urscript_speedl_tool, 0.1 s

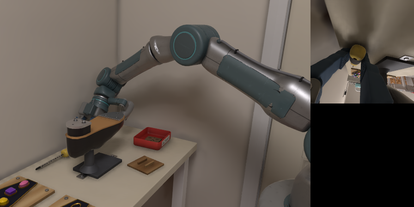R -221 419 888, -29 76 -58, 86 -5 -50, 32. Camera 438, 1 28 96, 100 -4 0

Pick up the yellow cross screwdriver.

speedl(in_tool([-0.069, 0.011, -0.082, 0.04, 0.15, -0.04]), a=5)
rq_move(254)
